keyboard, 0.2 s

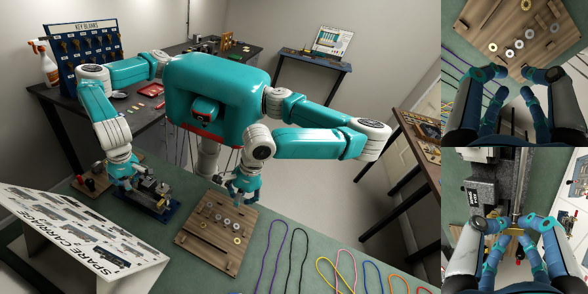R -225 527 413, -4 99 12, -90 2 -43, 16, tips 0 -15 122, 15 0 122, 0 14 122, -14 0 122. L 126 490 360, 0 100 0, -90 0 43, 28, tips 0 21 123, 21 0 123, 0 -20 123, -21 0 123. Base. Camera 661, 9 64 76, 99 -14 0

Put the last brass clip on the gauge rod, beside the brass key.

R> a1 f10 w1 k2 e4 l3 x15
